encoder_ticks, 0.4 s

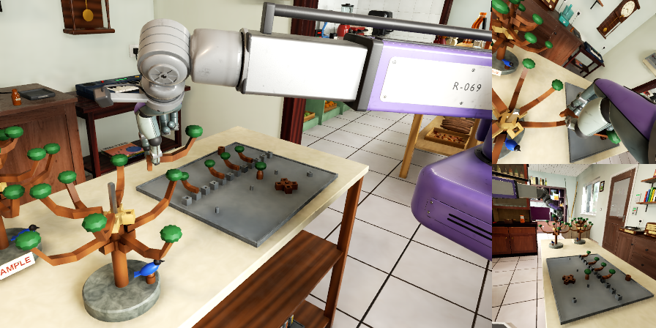R joints -63 94 140 -39 -86 73, 451 528 259, 3 -9 -100, 98 -20 5, 7, tips 15 37 122, 23 60 122, 7 59 122, -8 29 64, -17 31 57. Torso joints 706. Base. Camera -132 765 531, 72 -55 -42, -59 -81 5
1333,3114,140,1602,1066,2875,7,15,37,122,23,60,122,7,59,122,-8,29,64,-17,31,57,706,0,0,2048

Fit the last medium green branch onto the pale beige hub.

1278,3082,197,1600,965,3041,0,16,52,115,22,54,121,6,49,118,-8,29,63,-16,31,58,706,0,0,2048
